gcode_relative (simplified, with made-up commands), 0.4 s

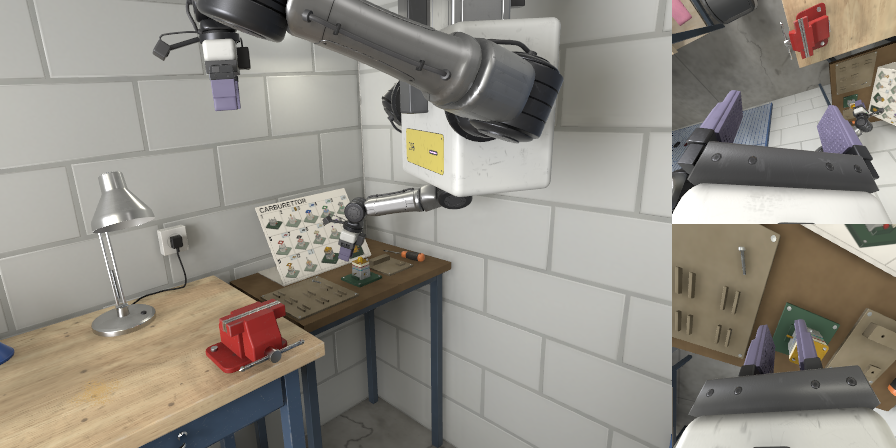R 154 -622 90, 25 -19 -95, -47 -88 5, 28. L 447 -30 621, 0 0 -100, 0 -100 0, 94. Base. Camera 385 841 618, -13 -95 -27, -99 16 -6

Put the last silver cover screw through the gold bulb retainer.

T1 G91 G1 X69.4 Y-1.7 Z-25.6 A10.0 B27.0 C-8.9 S28.0
